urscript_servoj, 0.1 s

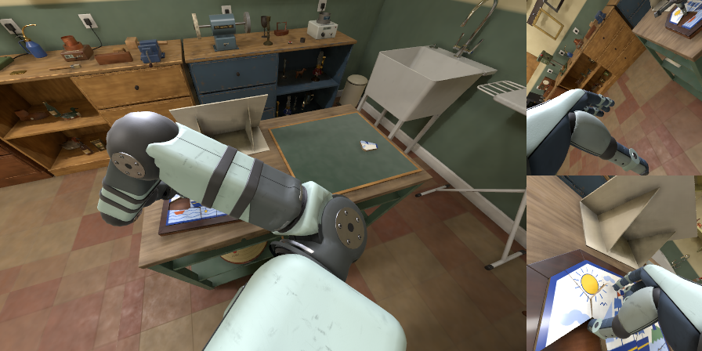R joints 122 -17 23 90 66 -28 73, 506 -196 33, 2 -17 -99, 16 -97 17, 35, tips 14 7 104, 12 71 105, 5 37 53, -9 36 46. L joints 169 71 47 100 80 -29 -88, 424 377 274, 1 0 -100, -87 50 -1, 81, tips 13 10 103, 18 -89 104, 3 -90 105, -11 -90 102. Torso joints 679. Base. Head -55 53. Camera 95 -60 566, 35 -50 -80, -82 -58 0
servoj([2.1332, -0.2924, 0.3959, 1.5692, 1.1577, -0.4840, 1.2661]) # right
rq_move(145) # right
set_thumb([0.014, 0.007, 0.104]) # right
set_index([0.012, 0.071, 0.105]) # right
set_middle([0.005, 0.037, 0.053]) # right
set_ring([-0.009, 0.036, 0.046]) # right
servoj([2.9466, 1.2437, 0.8166, 1.7397, 1.4001, -0.5050, -1.5427]) # left
rq_move(0) # left
set_thumb([0.013, 0.010, 0.103]) # left
set_index([0.018, -0.089, 0.104]) # left
set_middle([0.003, -0.090, 0.105]) # left
set_ring([-0.011, -0.090, 0.102]) # left
set_torso([0.679])
set_base([0.000, 0.000, 0.0000])
set_head([-0.9578, 0.9193])

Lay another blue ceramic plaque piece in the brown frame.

servoj([2.1325, -0.2945, 0.3978, 1.5690, 1.1588, -0.4852, 1.2683]) # right
rq_move(189) # right
set_thumb([0.013, 0.007, 0.104]) # right
set_index([0.013, 0.071, 0.105]) # right
set_base([0.000, 0.000, 0.0002])
